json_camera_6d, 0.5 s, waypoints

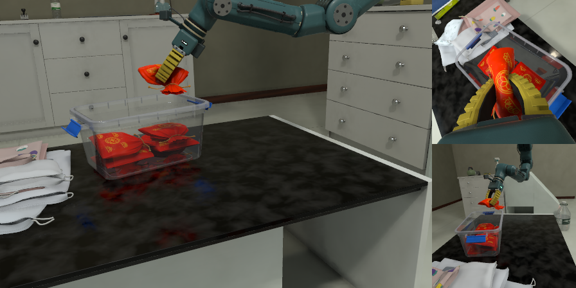R -140 -171 1042, -59 77 26, 3 -30 95, 12. Camera 379, -4 -95 -31
{"arm": {"position": [-0.140, -0.171, 1.042], "rotation": [-0.810, -0.565, -0.157, 0.027, -0.304, 0.952], "gripper": 0.012}}

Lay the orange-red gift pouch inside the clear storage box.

{"arm": {"position": [-0.174, -0.097, 1.086], "rotation": [-0.815, -0.540, -0.210, -0.042, -0.307, 0.951], "gripper": 0.009}}
